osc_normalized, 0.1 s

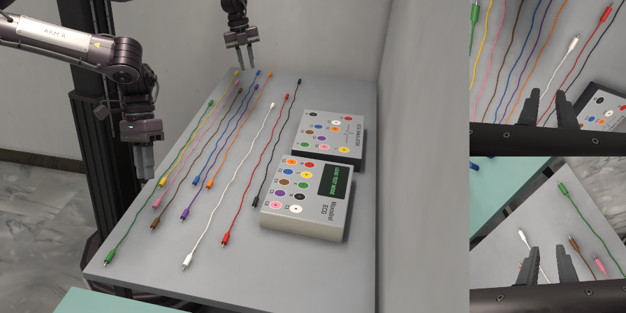R 338 -376 165, 25 -36 -90, -89 29 -36, 22. L 291 283 180, 26 -4 -97, 83 51 20, 22. Base. Camera 888 -1050 751, -37 76 -54, 90 43 0

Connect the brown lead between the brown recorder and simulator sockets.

[0.003, 0.045, -0.087, -0.055, 0.074, 0.074, 0.59, -0.077, 0.099, -0.093, 0.125, 0.068, -0.043, 0.60, 0.000, 0.000, 0.000]
